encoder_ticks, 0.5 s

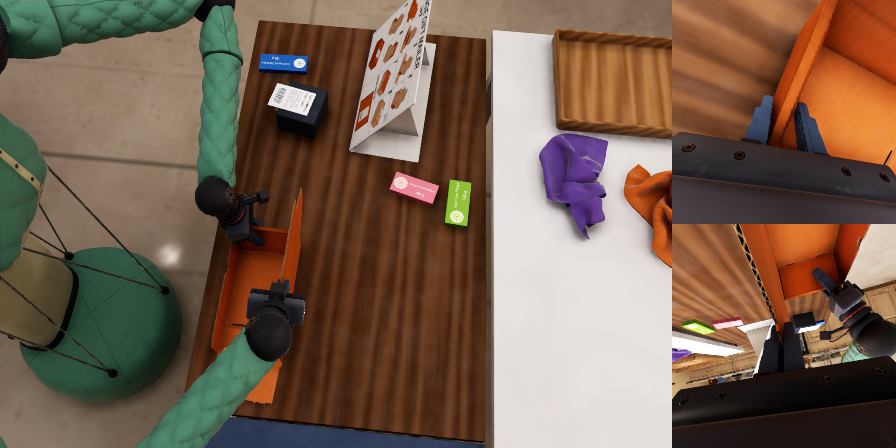R joints 68 51 -78 109 -75 54 -41, 723 -91 228, -2 71 -70, -100 2 5, 3. L joints 64 42 -96 123 -143 79 -82, 623 92 49, 39 -1 -92, 16 -98 8, 27. Torso joints 738. Base. Camera 876 -509 1480, -4 42 -91, 99 11 0
2821,2624,1160,3288,1194,2658,1580,3,2776,2531,956,3446,426,2944,1117,27,738,0,0,2048

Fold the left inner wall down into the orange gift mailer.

2818,2618,1158,3280,1208,2670,1572,0,2804,2524,922,3430,391,2922,1010,26,737,0,0,2048
